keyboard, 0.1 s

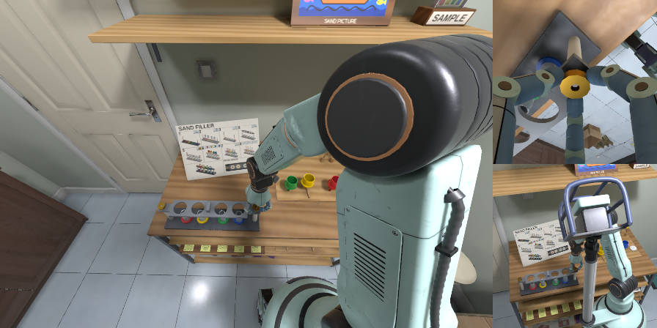R 39 621 295, -3 100 -3, 19 -3 -98, 26, tips 0 -21 147, 18 11 148, -17 10 147. Base. Head 0 50. Camera 768, 0 77 64, 100 0 0

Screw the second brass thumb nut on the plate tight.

> x17 thumb 0 3 -2 index -3 -2 -3 middle 4 -2 -3
